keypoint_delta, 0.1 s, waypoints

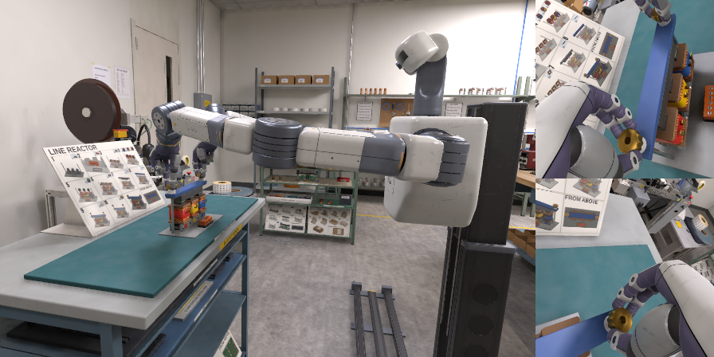R -233 195 1170, 0 100 0, -49 0 87, 20, tips 15 29 124, 25 64 125, 5 65 125, -10 42 56, -22 42 51. L -279 194 963, 0 100 0, 43 0 -90, 20, tips 16 -30 124, 24 -65 125, 5 -65 125, -10 -42 56, -22 -42 51. Base. Camera 1223, 0 18 98, 100 -2 0

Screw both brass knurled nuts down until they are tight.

R501500500493501513507501488t501510497i499494498m500495498r500500500l500500500 L500500501494500513506500487t500488496i499506498m501505498r500501501l501501501 B500500500
